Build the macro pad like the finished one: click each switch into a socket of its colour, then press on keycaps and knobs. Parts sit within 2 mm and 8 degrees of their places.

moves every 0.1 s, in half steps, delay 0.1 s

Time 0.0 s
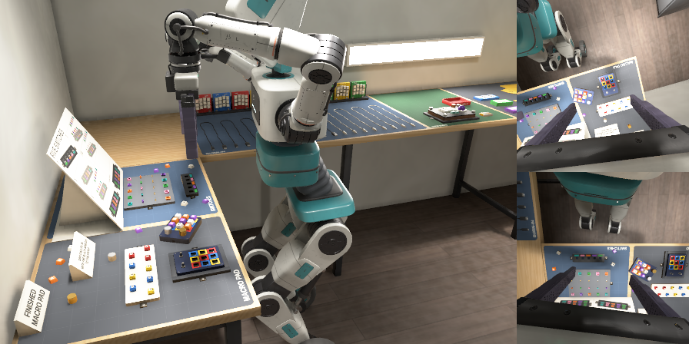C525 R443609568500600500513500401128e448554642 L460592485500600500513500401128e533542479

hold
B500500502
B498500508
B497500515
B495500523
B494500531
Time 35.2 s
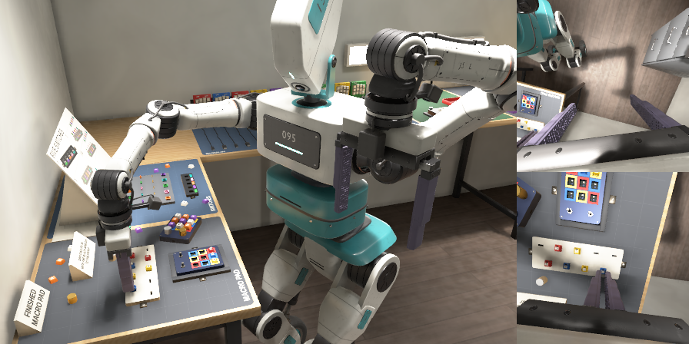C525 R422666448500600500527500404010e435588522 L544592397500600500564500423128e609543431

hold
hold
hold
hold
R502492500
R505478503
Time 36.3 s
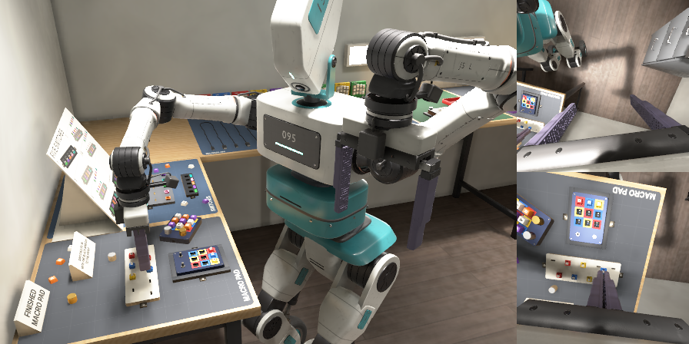C525 R434655455501600498527498404003e431580529 L544592397500600500564500423128e608543431

R609502562498500491500
R600518556498500491500
R582530546
R553532530499502496500
R526524514e498504502
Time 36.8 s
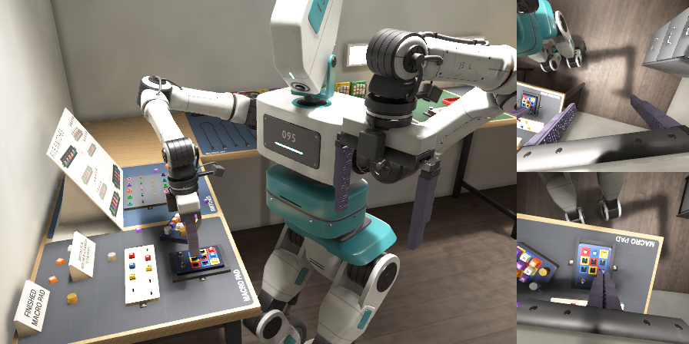C525 R460659470507600496527494404003e427577541 L544592397500600500564500423128e609543431

R509516504500500498500e500502498
R502510500e500502498
hold
R500502500
hold
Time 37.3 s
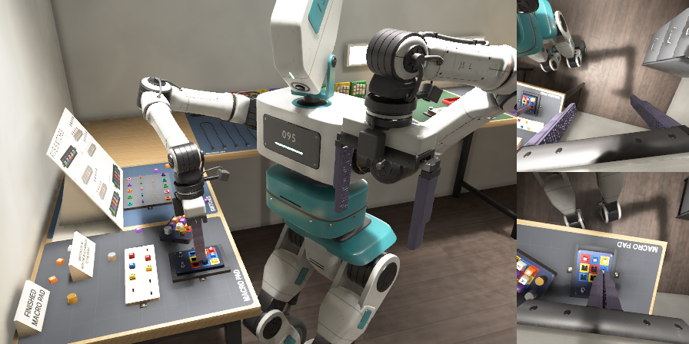C525 R462662471508600495526493404003e427578541 L544592397500600500564500423128e609542431

hold
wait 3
R500504498500498500500
R500508498
R500510498
R498508498
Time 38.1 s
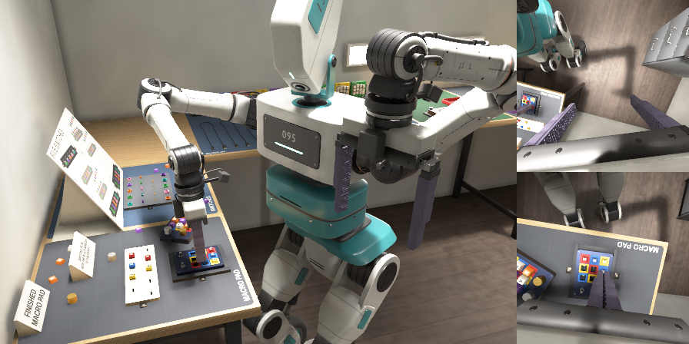C525 R462664471508600495527494404003e427578541 L544592397500600500564500423128e609542431

R496506501
R491506504
R491506504502500502500
R495506503505500507500
R498508502506500511500
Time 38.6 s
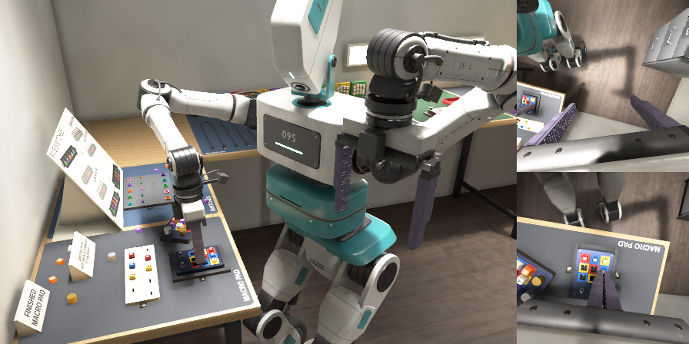C525 R461665471508600496527494404003e427579541 L544592397500600500564500423128e609542431

R500512500506500511500
R502518498505500507500
R502526498503500505500
hold
R500524500
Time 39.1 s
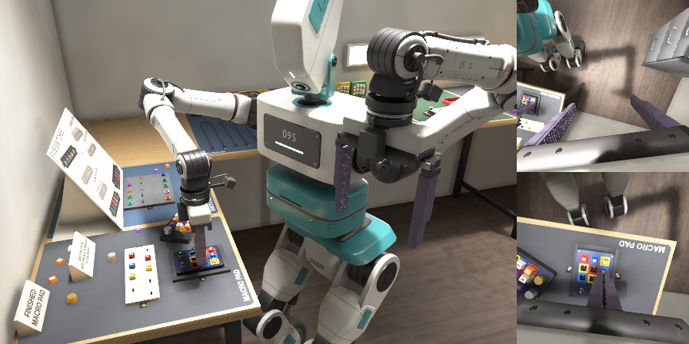C525 R462665471500600500527500404003e429577536 L544592397500600500564500423128e608542431

R500514500
R500504500
R500500500
hold
hold
hold
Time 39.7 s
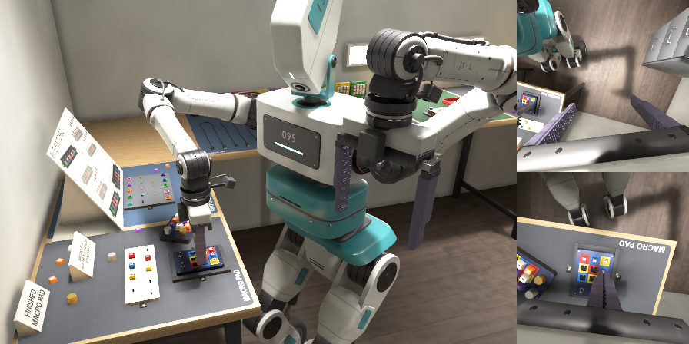C525 R462665471500600500527500404003e429577536 L544592397500600500564500423128e609543431

R500500498500500500510
R500500500500500500507
hold
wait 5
R500492500
R498480500
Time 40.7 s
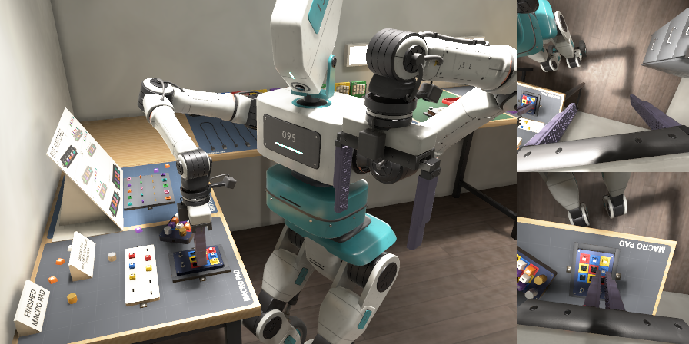C525 R462665471500600500527500404010e429577536 L544592397500600500564500423128e609542431

R483472503
R462472506
R434482512
R408494519e485502544
R393502522
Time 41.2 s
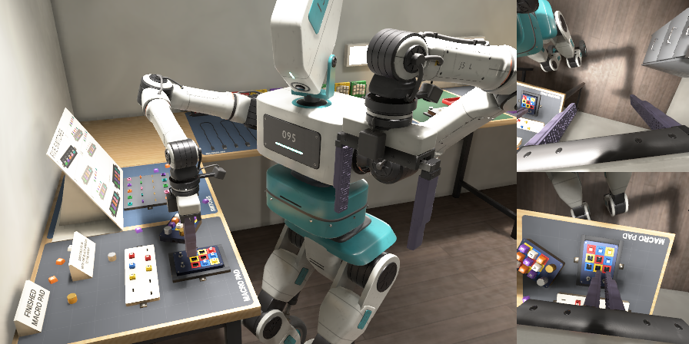C525 R453659472500600499527500404010e427576541 L544592397500600500564500423128e609542431

R391500520
R404502518502502500500
R423504514
R455510509
R481514504
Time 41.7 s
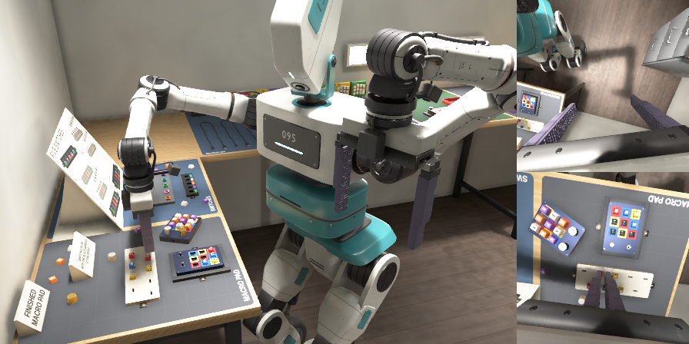C525 R427659477501600500526500404010e424579551 L544592397500600500564500423128e609542431

R494510501
hold
R500500500
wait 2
R500508500
R498516500
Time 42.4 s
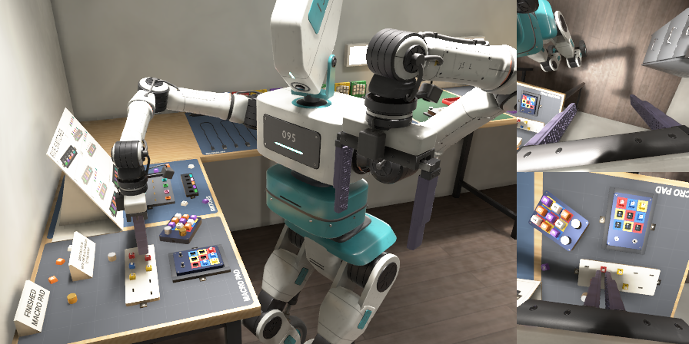C525 R424661478500600500526500404010e423580551 L544592397500600500564500423128e609542431

R498520500
R500518498
R500512498
hold
hold
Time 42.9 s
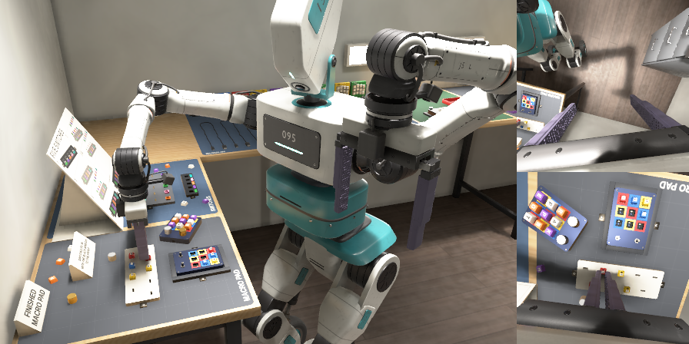C525 R424666477500600500526500404010e423582551 L544592397500600500564500423128e609542431

R500502502500498500490
hold
hold
hold
hold
